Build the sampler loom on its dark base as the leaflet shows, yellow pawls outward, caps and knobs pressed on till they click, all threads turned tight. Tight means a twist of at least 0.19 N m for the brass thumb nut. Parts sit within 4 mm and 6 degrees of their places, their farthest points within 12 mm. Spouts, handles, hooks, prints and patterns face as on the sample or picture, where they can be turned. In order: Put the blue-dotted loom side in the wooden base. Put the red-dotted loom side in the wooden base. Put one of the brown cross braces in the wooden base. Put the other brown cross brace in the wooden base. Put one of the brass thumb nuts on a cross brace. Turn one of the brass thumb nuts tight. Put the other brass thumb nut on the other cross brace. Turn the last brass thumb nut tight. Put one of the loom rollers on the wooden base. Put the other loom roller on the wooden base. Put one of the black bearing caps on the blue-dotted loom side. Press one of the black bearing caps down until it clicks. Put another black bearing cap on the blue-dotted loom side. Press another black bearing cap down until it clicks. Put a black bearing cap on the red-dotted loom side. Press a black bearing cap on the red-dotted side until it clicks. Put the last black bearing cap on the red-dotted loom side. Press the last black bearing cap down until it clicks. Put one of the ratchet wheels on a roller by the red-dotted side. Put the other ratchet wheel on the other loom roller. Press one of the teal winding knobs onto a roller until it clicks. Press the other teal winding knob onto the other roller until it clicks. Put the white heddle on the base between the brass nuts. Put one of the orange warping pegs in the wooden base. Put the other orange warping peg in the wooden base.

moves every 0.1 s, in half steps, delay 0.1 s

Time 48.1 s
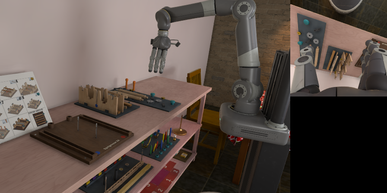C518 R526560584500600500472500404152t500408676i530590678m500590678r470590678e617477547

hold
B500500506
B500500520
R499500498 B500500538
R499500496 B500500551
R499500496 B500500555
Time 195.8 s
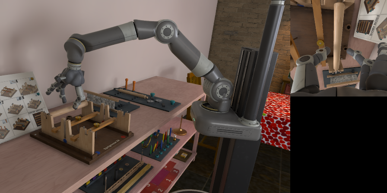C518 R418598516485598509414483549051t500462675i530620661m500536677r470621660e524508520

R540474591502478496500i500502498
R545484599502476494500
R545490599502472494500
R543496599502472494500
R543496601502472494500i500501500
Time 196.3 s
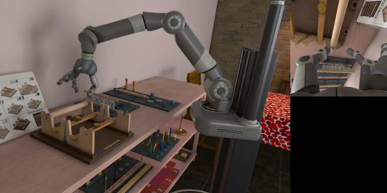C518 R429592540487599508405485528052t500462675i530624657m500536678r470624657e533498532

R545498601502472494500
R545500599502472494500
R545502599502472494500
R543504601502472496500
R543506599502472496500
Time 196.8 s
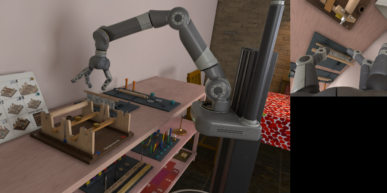C518 R441591568490599506400490500052t500462675i530625657m500536678r470624657e540493544

R545504599502472494500
R545506599502472494500
R543508601502472496500
R543510601502472496500
R545512599500472496500
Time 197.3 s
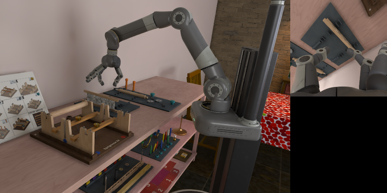C518 R453593596493600505404494473052t500462675i530625657m500536678r470624657e545493556

R545514599500472496500
R543512599502472496500
R543514599502472496500e510522555
R543516597500472496500
R545520599500472496500
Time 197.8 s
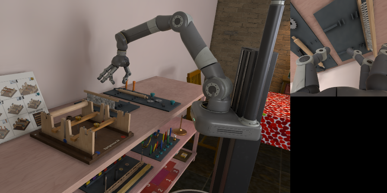C518 R466597624495600503415498447052t500462675i530625657m500536678r470624657e548498571

R543522597500472496500
R541524597500472498500
R541528597500472498500
R543534595502472496500
R540540589502474498500
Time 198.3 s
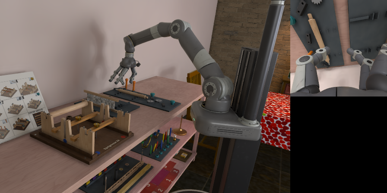C518 R478603652498600501433499426052t500462675i530625657m500536678r470624657e550508586

R533548576500478498500
R526554560500482498500
R514548535502488498500
R505534514502494500500
R502516502
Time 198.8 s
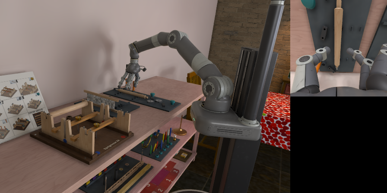C518 R486616670500600500449500414052t500462675i530625657m500536678r470624657e550522598

hold
hold
hold
hold
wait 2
R498512500t500508501m500491500
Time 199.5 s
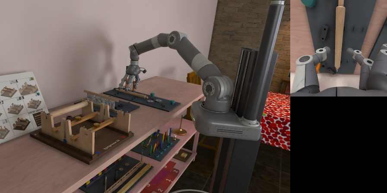C518 R487619671500600501449500414052t500462675i530625657m500536678r470624657e550522599

R498528500t500511501m500487500
R498536500t500511500m500487499
R500536500t500513500m500487500
R500530498t500512500m500494500
R500524500t500505500m500495500
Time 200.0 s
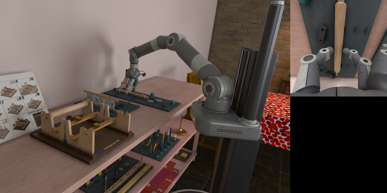C518 R486626671500600500449500414026t500473676i530625657m500522678r470624657e549525600

Rt500504498m500493497
R500512498t500512495i500497503m500478491r500496504
R500510498t500521491i500493506m500467484r500493506
Rt500525489i500491508m500462480r500493506
Rt500527487i500492506m500459478r500492506
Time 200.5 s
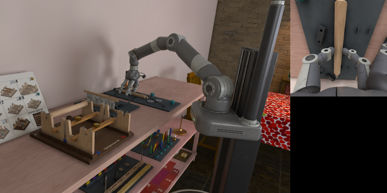C518 R486628671500600501449501414019t500477676i530622660m500519677r470621660e549526601

Ri500492506r500492506
Rt500527487i500493505m500458477r500492506
Rr500492505
Rr500492505
Ri500501499r500492505
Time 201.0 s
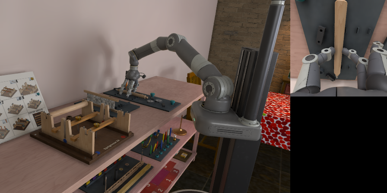C518 R486628671500600501449501414018t500478675i530607671m500519677r470609669e549526601

R500504498r500492505
R500488498
R499468492498502500500
R496446470498508498500
R494438442500514496500
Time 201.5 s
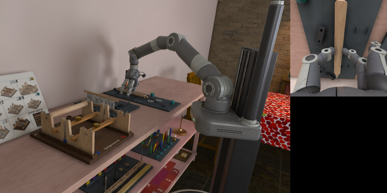C518 R486625670500600500449500414018t500478675i530603674m500519677r470599675e549524600

R490442418500518496500
R489450407498520496500
R491456404498522494500
R489460401496524494500
R489464399496526494500
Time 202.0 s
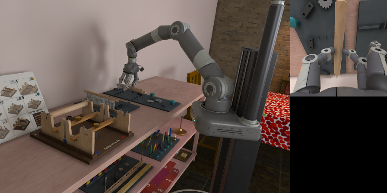C518 R484610648503600499435501424018t500478675i530603674m500519677r470599675e550507586

R489466401497526492500
R489466401497524492500
R489468399498524494500
R489470397498526494500
R489470399497524492500
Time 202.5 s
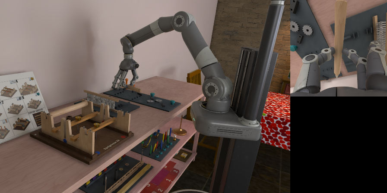C518 R481601620508600496418504443018t500478675i530603674m500519677r470599675e551495570

R489472399499524492500
R489474399500524494500
R489474399500524494500
R489474399499524492500
R489476399499524492500
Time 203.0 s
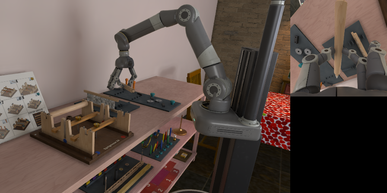C518 R478593591512599494407509464018t500478675i530603674m500519677r470599675e553489556

R489478397500524494500
R489478397500524494500
R489480397499524492500
R487482397499524492500
R487482397499524492500
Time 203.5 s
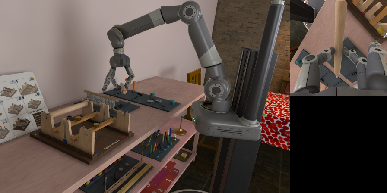C518 R475587562517598491402516487018t500478675i530603674m500519677r470599675e553486545

R489484397501524492500
R489486397501524492500
R489488395501524492500e488504479
R489490395502524494500
R489494397502524494500
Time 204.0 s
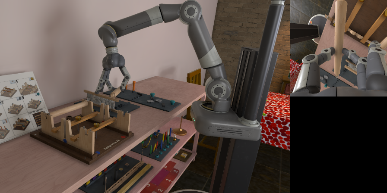C518 R472583533523597489403524511018t500478675i530603674m500519677r470599675e550486537

R489498397501524492500
R489502395503524492500
R489508395503524492500
R489518397501522492500
R489530405502520494500
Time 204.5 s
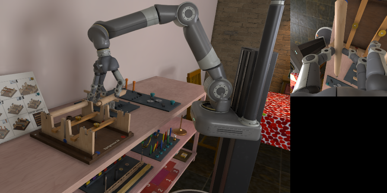C518 R469583503527595486411530534018t500478675i530603674m500519677r470599675e544489529

R491544424502518496500
R494554446502514496500
R496548472500508498500
R497534492500504500500
R502516500
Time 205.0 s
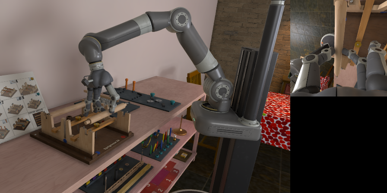C518 R467595484530594485419534547018t500478675i530603674m500519677r470599675e535496521

hold
hold
hold
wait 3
R500502500
R500506500
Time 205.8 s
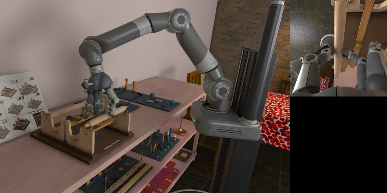C518 R467597484530594484419534548018t500478675i530603674m500519677r470599675e535496521

R500510500500502500500
R502510500
R502510500
R500510500498500500500
R500510500
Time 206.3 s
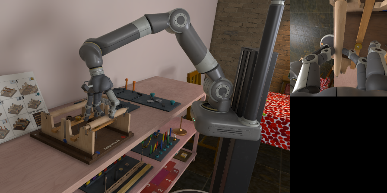C518 R467600484529594484419534549018t500478675i530603674m500519677r470599675e534497521

R500510502
R500510500
R500510500
R500510500
R500510502
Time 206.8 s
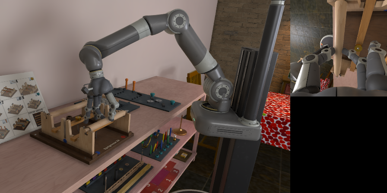C518 R467603484530594483419534548018t500478675i530603674m500519677r470599675e533498522

R500510502
R500510500
R500510500
R500508500
hold
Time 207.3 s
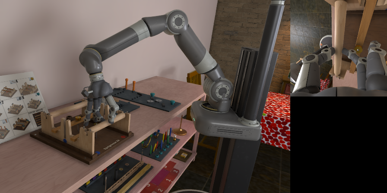C518 R467606484530594483419534548018t500478675i530603674m500519677r470599675e532499521

hold
R500502500t500518493i500504498m500471487
R500500500t500504499i500501499m500493498
Rt500499500i500499500m500501500
R500500500t500498500i500499501m500502500
R500500500t500497500i500496502m500503500
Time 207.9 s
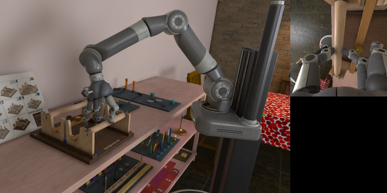C518 R467606484529594483419534548021t500476675i530603673m500521678r470599675e532499521

Rt500495500i500500501m500506500r500503498
Rt500485500i500513492m500515500r500514491
R500496500t500478500i500515490m500521500r500519487
R500478500t500480500i500514490m500520500r500516489
R502456502500498500500i500512490r500513490
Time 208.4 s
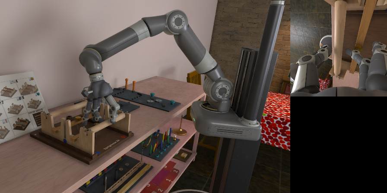C518 R467606484529594483419534548048t500463676i530611668m500535678r470610668e532499521

R509440517498492502500i500510492
R518436535496484504500r500505496
R534448562494474506500r500503498
R546468585494468506500
R553484595495464508500r500501499
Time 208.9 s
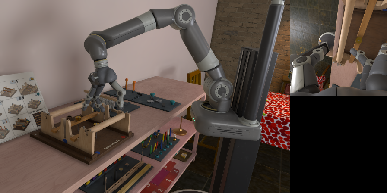C518 R471591492528595484413532537073t500451676i530625657m500547678r470624658e542491525

R553494597493462509500
R553500597493460509500
R553504597495460508500
R553506597495460508500
R553510597494458506500
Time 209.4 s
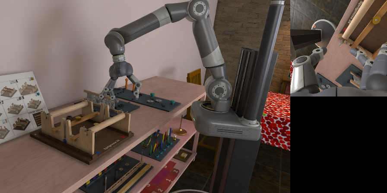C518 R486589519524596487403524500073t500451676i530624657m500547678r470625657e559481534

R553512597496460506500
R553514597497460508500
R553514595497458508500
R551516595496458506500
R551518595496460506500
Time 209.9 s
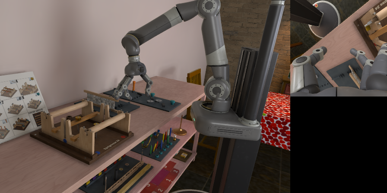C518 R501593546520598490409515461073t500451676i530624657m500547678r470625657e572477537

R553520595496460506500
R553520593496460506500
R551522593498458506500
R551522595498458506500
R553524593498458506500
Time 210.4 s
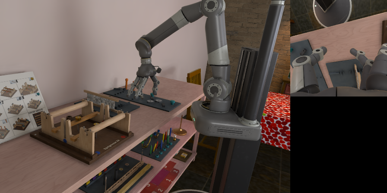C518 R515599573516598493431507428073t500451676i530624657m500547678r470625657e577476540

R551526593498458506500
R551528593500460504500
R551530593500460504500
R550532591500458506500
R548534591500460506500
